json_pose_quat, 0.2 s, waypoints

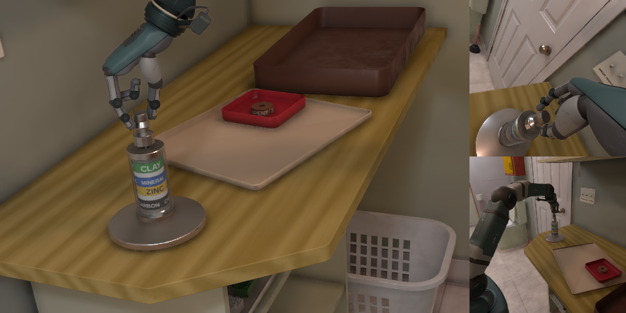R 723 220 189, 0 0 -100, 96 30 0, 7, tips 2 30 124, 29 60 126, 7 44 70. Base. Camera 374 1158 565, 20 -89 -42, -98 -17 -10
{"arm": {"position": [0.723, 0.220, 0.189], "rotation": [0.000, -0.593, -0.805, 0.002], "gripper": 0.007, "thumb": [0.002, 0.030, 0.124], "index": [0.029, 0.060, 0.126], "middle": [0.007, 0.044, 0.070]}, "base": [0.000, 0.000, 0.000]}

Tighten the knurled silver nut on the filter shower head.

{"arm": {"position": [0.724, 0.220, 0.189], "gripper": 0.000, "thumb": [0.007, 0.041, 0.123], "index": [0.025, 0.049, 0.123]}}
